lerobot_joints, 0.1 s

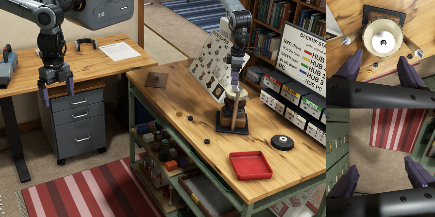R joints 16 110 -20 130 -75 12 125, 300 -463 394, 0 0 -100, 0 100 0, 94. L joints 95 43 -116 82 -68 7 -17, 543 332 257, 0 0 -100, 56 -83 0, 72. Torso joints 673. Base. Camera 1325 -1101 1099, -54 64 -54, 75 66 3
{"right_j1.pos": 15.8, "right_j2.pos": 109.6, "right_j3.pos": -20.3, "right_j4.pos": 129.6, "right_j5.pos": -75.1, "right_j6.pos": 12.2, "right_j7.pos": 125.0, "right_grip.pos": 100, "left_j1.pos": 95.0, "left_j2.pos": 43.0, "left_j3.pos": -116.3, "left_j4.pos": 81.7, "left_j5.pos": -67.9, "left_j6.pos": 7.1, "left_j7.pos": -17.1, "left_grip.pos": 76, "t1.pos": 673.4, "forward.pos": 0.0, "left.pos": 0.0, "turn_left.pos": 0.0}

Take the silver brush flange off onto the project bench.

{"right_j1.pos": 15.9, "right_j2.pos": 109.7, "right_j3.pos": -20.5, "right_j4.pos": 129.6, "right_j5.pos": -75.0, "right_j6.pos": 12.3, "right_j7.pos": 125.0, "right_grip.pos": 100, "left_j1.pos": 92.6, "left_j2.pos": 40.1, "left_j3.pos": -116.9, "left_j4.pos": 74.1, "left_j5.pos": -66.3, "left_j6.pos": 8.8, "left_j7.pos": -20.9, "left_grip.pos": 76, "t1.pos": 673.3, "forward.pos": 0.0, "left.pos": 0.0, "turn_left.pos": 0.0}
